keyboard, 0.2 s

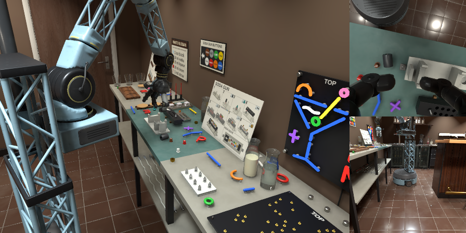R -91 491 1324, -12 99 -2, -52 -5 86, 39, tips 0 -32 159, 30 125 156, 0 30 160, -30 125 156. Base. Camera 1554, 0 37 93, 100 0 0

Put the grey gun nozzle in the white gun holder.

> d4 s6 i1 e13 x1 thumb 0 1 -1
